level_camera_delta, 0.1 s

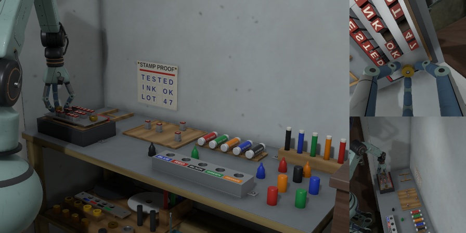R -415 433 1510, 0 100 0, -100 0 10, 36, tips 0 -26 146, 23 13 146, -23 13 146. Base. Camera 517, 0 29 96, 100 -1 0

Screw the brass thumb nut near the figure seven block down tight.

R500500500500445500501t500499500i500500500m500500500 B500500500
